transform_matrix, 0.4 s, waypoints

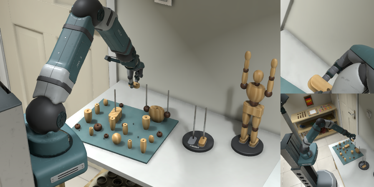R 607 308 169, -2 8 -100, 93 37 1, 12, tips 15 26 124, 15 62 125, 7 44 65. Camera -395 -1052 1194, 51 67 -54, 80 -60 0
matrix: -0.366 0.930 -0.025 0.607 0.927 0.367 0.077 0.308 0.080 0.005 -0.997 0.169; gripper: 0.012; thumb: 0.015 0.026 0.124; index: 0.015 0.062 0.125; middle: 0.007 0.044 0.065

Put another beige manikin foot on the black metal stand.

matrix: -0.246 0.969 -0.016 0.630 0.966 0.246 0.077 0.233 0.079 0.003 -0.997 0.226; gripper: 0.000; thumb: 0.016 0.033 0.123; index: 0.016 0.055 0.123; middle: 0.006 0.044 0.065
